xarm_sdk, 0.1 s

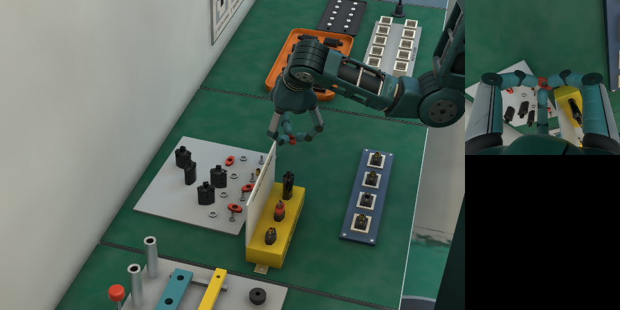R 294 262 81, -1 1 -100, -98 19 1, 18, tips 0 -17 136, 15 9 137, -14 8 137. Base. Camera -737 895 979, 71 -34 -62, -43 -90 0
arm.set_servo_cartesian([294.3, 262.1, 81.3, 179.4, 0.7, -100.8])
arm.set_gripper_position(102)
arm.move_thumb(0.0, -17.3, 136.1)
arm.move_index(15.4, 8.9, 136.6)
arm.move_middle(-14.2, 8.2, 136.8)
base.move(0.0, 0.0, 0.0)

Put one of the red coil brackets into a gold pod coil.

arm.set_servo_cartesian([280.5, 209.7, 77.3, 179.3, 0.2, -109.8])
arm.set_gripper_position(15)
arm.move_thumb(0.0, -16.2, 135.1)
arm.move_index(11.5, 6.0, 133.8)
arm.move_middle(-10.3, 6.3, 134.4)
base.move(0.1, 0.0, 0.0)
